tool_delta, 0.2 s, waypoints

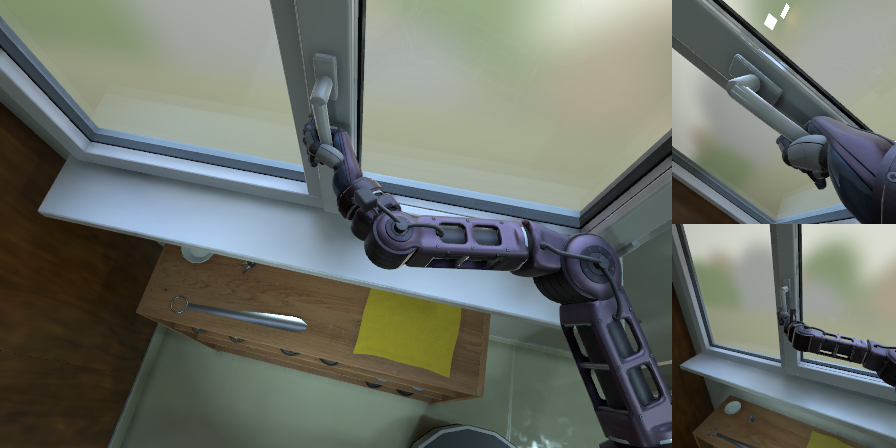R -82 494 357, -95 -8 31, 31 -1 95, 0, tips 30 67 76, 16 29 64, 5 34 54, -8 32 50, -16 27 61. Camera 2023, -3 91 41, 100 4 0

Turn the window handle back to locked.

R501495499500500501500t488469525i501501519m500497525r500497525l497513523
